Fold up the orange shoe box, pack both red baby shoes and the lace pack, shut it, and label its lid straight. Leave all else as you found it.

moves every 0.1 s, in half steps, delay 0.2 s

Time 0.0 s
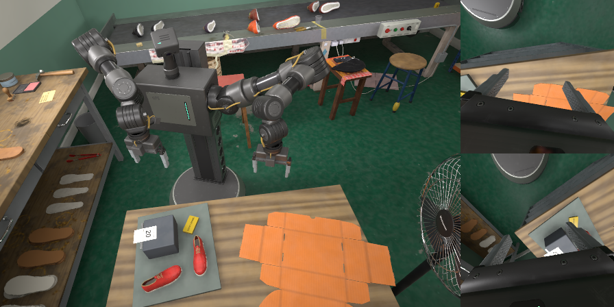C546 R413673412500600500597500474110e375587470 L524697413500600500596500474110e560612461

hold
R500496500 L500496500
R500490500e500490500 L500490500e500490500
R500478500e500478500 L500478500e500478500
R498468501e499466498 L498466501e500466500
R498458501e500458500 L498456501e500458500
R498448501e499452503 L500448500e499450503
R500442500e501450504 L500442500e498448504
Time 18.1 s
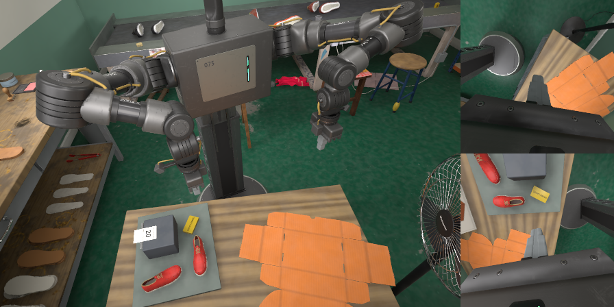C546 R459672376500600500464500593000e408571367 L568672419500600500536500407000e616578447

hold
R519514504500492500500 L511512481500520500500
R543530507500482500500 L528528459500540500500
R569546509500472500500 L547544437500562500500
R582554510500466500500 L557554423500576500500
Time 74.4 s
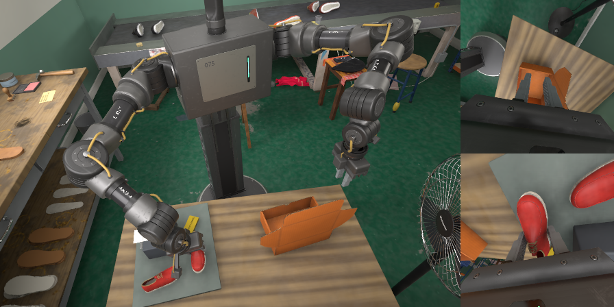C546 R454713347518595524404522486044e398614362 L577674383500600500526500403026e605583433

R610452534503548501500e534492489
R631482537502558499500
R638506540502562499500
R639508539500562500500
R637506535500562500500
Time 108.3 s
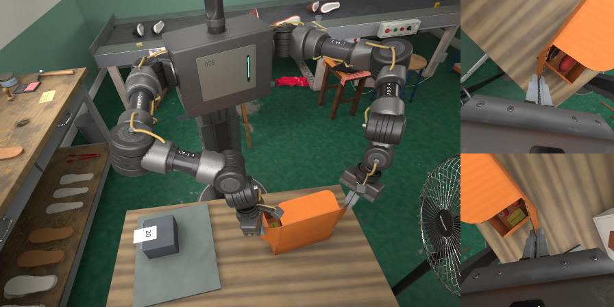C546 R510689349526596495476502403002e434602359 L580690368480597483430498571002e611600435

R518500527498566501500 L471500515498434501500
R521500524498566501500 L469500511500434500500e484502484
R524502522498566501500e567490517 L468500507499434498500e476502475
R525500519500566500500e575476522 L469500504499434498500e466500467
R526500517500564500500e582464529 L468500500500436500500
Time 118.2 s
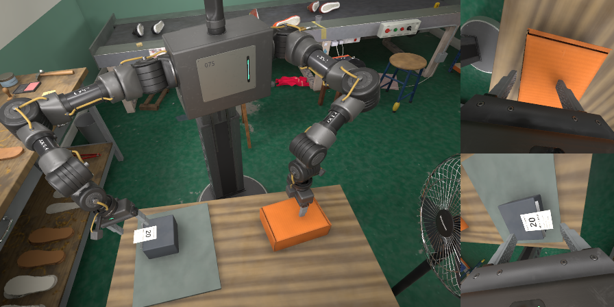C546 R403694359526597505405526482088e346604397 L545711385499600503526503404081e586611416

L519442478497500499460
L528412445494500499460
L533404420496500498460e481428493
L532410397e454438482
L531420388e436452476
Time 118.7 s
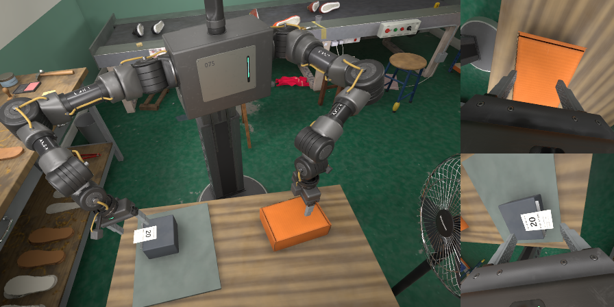C546 R403694359525597505405526482088e346604397 L549698376500600501526501403080e586602416

L525440404499500498460
L516458431497500499460
L510480464497500499460
L505492487499500498467
hold
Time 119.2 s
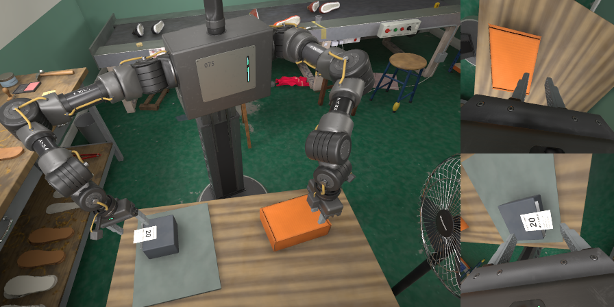C546 R403694359526597505405526482088e346604397 L554684356500600500526500403019e573595412

L501500502500500500500
L500500500
hold
R504508499
R512526499
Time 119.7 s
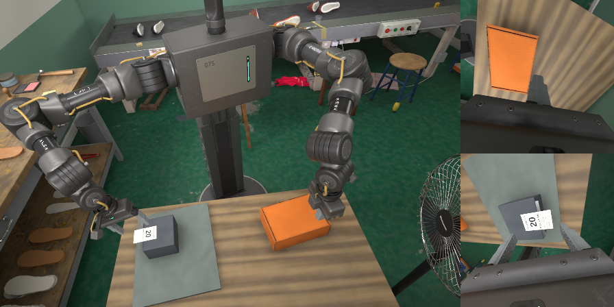C546 R403694359526597505405526482088e346604397 L554684356500600500526500403000e572594411

R517546500500498500500e513520479
R522564500e521524474
R520564501
R516550502
R509526503
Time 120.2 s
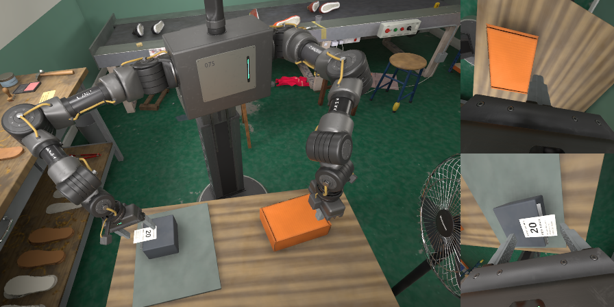C546 R407704359525597506405526481088e349607393 L554684356500600500526500403000e572595411

R507500503
R506482501
R506474501
R506476501
R508480502
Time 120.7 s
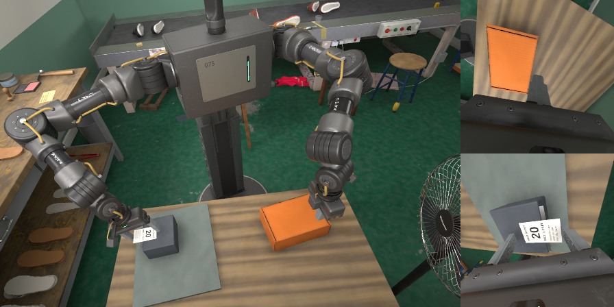C546 R409706359525597505405526481089e351608391 L554684356500600500526500403000e572595411

R509484503
R511486502
R506492501500500500485
R500500500
R493504500500500500470
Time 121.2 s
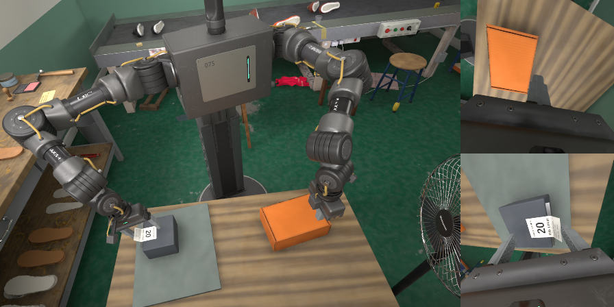C546 R411702360526597505405526481088e351607391 L554684356500600500526500403000e572595411

R487506499
R483504497500500500471
R481504496
R483504497500500500484
R483506497
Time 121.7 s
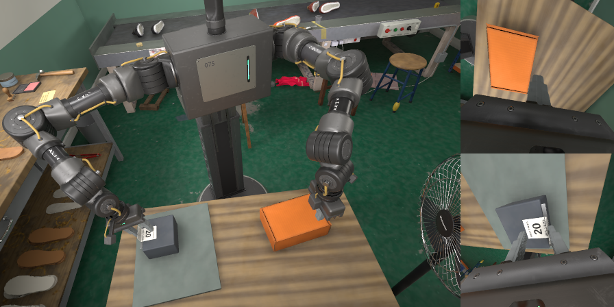C546 R408703359526597505405526481044e350607392 L554684356500600500526500403000e572595411

R483504497500500500484
R482504498
R486502497500500500486
R492500498
hold
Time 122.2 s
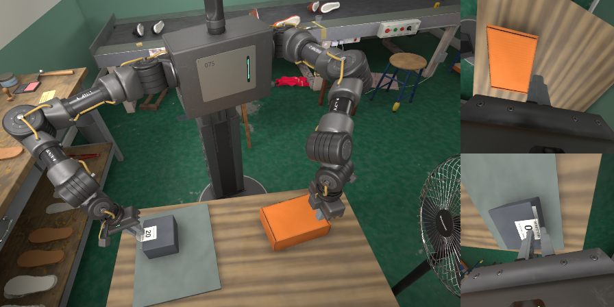C546 R404705359526597505405526481002e348608394 L554684356500600500526500403000e572595411

hold
hold
hold
R500492500
R500482500
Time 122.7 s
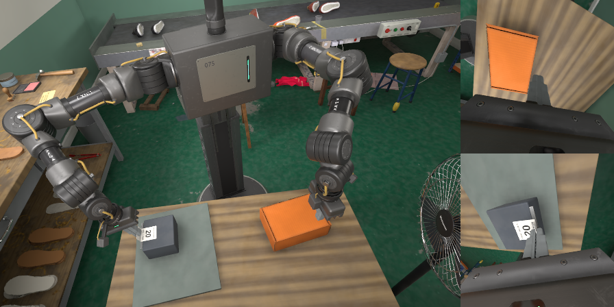C546 R403704358525597505405526481000e348608394 L554684356500600500526500403000e572595411

R504460499500502500500
R517438500499508498500
R553426500499522496500
R589430503501536494500e514474481
R619454509500544493500
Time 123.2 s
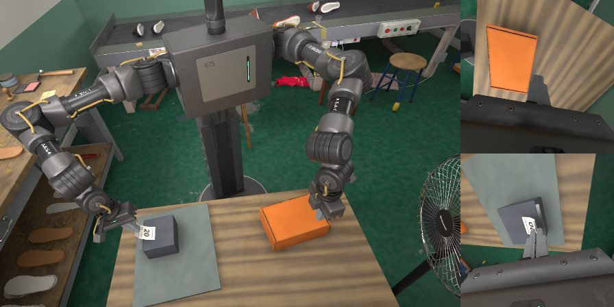C546 R405696358526596504405527484000e347606396 L554684356500600500526500403000e572595411

R632480513500544493500
R638500518500542493500
R638502518499542491500
R635504518499542491500e598494420
R635502518499542491500e614494419
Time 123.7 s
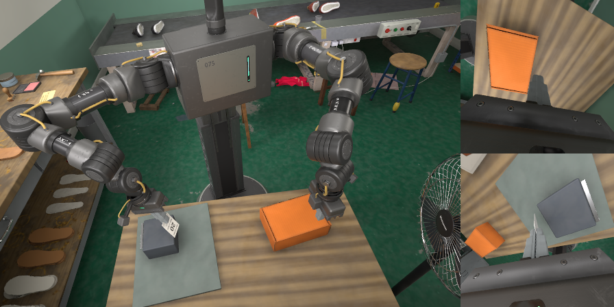C546 R438688361531595492408532521000e360603382 L554684356500600500526500403000e572595411

R636502519497542492500e636494418
R639502520496542493500e661494423
R635502518496540493500e676490435
R633502519496542493500e691486451
R635498518494542492500e701484469
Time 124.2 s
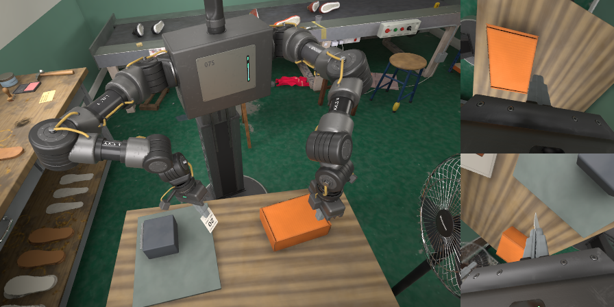C546 R468689365532593480421538548000e386601366 L554684356500600500526500403000e572594411

R634504521492542491500e705492490
R634504516486542490500e711498512
R634506516479542487500e719494538
R635506515476542485500e731480571
R634506513473542485500e729472604
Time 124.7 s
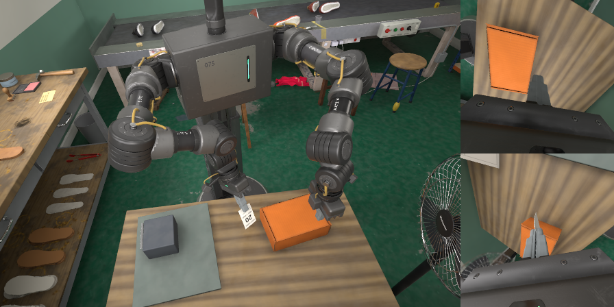C546 R500690369529588462445547569000e435599360 L554684356500600500526500403000e572595411

R632506513470542484500e705492622
R623508514471540486500
R587520511481528489500
R551530504488518493500
R517524496
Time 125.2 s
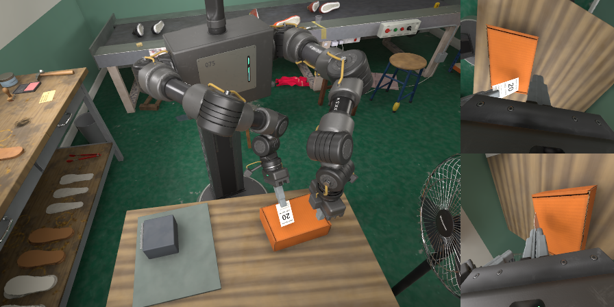C546 R534693374521573435477569569000e490601387 L555684356500600500526500403000e572595411

R502512496
hold
hold
L501500502
R500504500 L493508504503500501500
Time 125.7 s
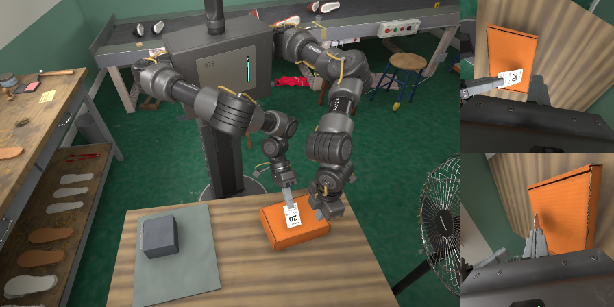C546 R536696373520571432480570568000e493605390 L554684356500600500526500403000e572595411

R499516498 L481520511506498501500
R498524504 L466536518509498503500
R495528511503500501500 L455548526512498504500
R493528519 L450556529515500504500
R493528519506500501500 L448560530517500503500
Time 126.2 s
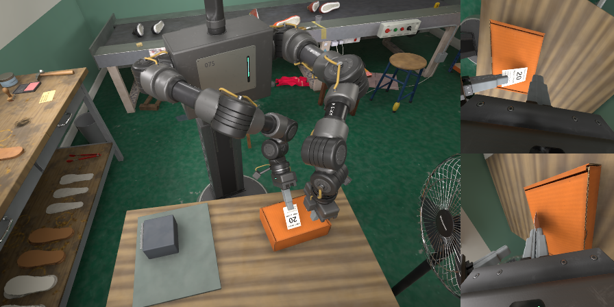C546 R536699374520571432480570568000e493607390 L550689358499600505527505404000e571597411

R495530518 L454562528515498504500
R496530512504500502500 L462566526512498504500
R498526508 L476564518
L489552512
L496538508
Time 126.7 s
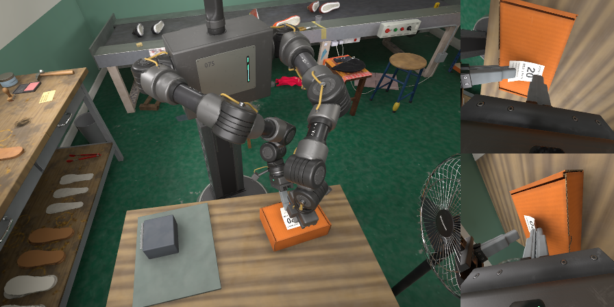C546 R535706377519574435479568571000e494612391 L539704365495599517528517405000e561609408

L499530503
R500498500500500500510 L500522500
R500498500500500500509
hold
L500506500
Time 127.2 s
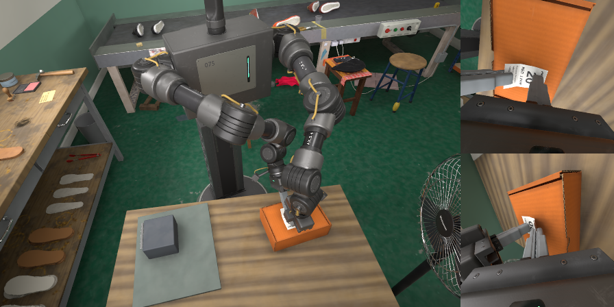C546 R535707378519574435479568571010e494613391 L539711366495599517528517405000e559616408

R497498507503496501500
R495494521506488501500
R491484533508482502500
R488470539509480503500
R472464531509484503500 L499498503
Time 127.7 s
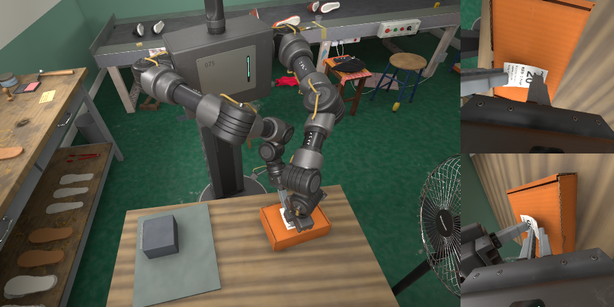C546 R534706381522576439474565571009e492611389 L539712366495599516528517405000e559616408

R448464509507488503500 L497486509
R423464486508492504532e449452453 L493484522496500498500
R411454475511492505500e435422450 L490490536491500497500
R410442474514490507500e414406444 L489506537489500498500
R414434473519488511500 L494518523
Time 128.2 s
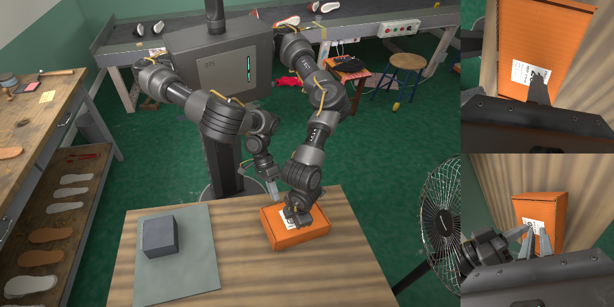C546 R521696383526580447465559572026e483599380 L537710370497599514528514405000e566613409

R427436474519488511500 L497522507
R441448477518490509500e386456452
R461468485512494507500e421478469 L497500499e500492500
R484486491 L496486508498500501500
R498496497 L495482521494500499500
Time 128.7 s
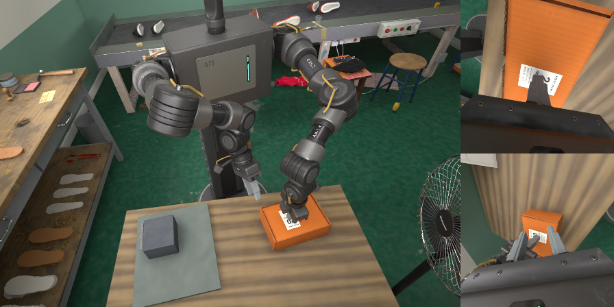C546 R505683378524588460455547576041e461585370 L537712373497599511528511405000e569615410

L493490536491500497500
L490506538491500497500
L492520524
L496522505
L499516498
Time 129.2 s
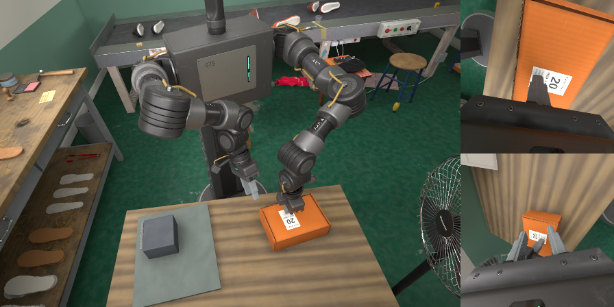C546 R504682378524589461454546576041e456584368 L535711379499600505528505404000e575612411

L499492498
L500464500
L516430502500500500540
L539408512498500501500
L568404522497500499500e577424535
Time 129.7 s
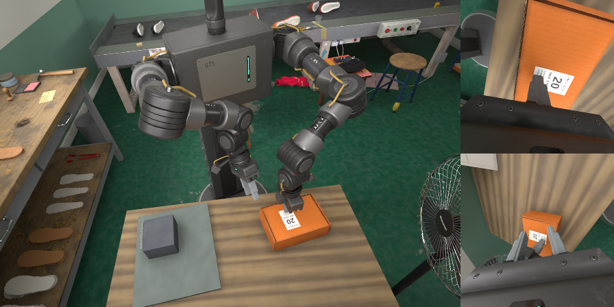C546 R504683377524589461454546576041e456584368 L535706379499600505528505404000e577609412

L589412529497500499500e581426545
L599420530496500498500e579420553
L602424530496500498500e577420561
L588436527e566434559
L569448524497500499500
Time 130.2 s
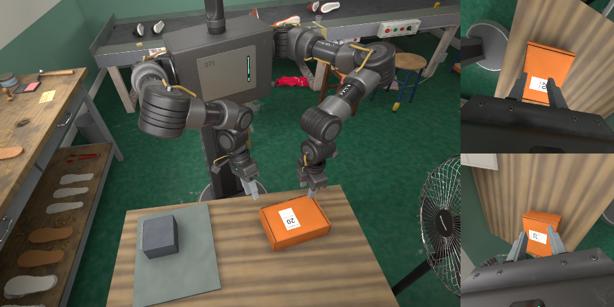C546 R504682377524589461454546576041e456583368 L553687385500600502528502404040e592595420

L542468515
L519486507
hold
hold
hold
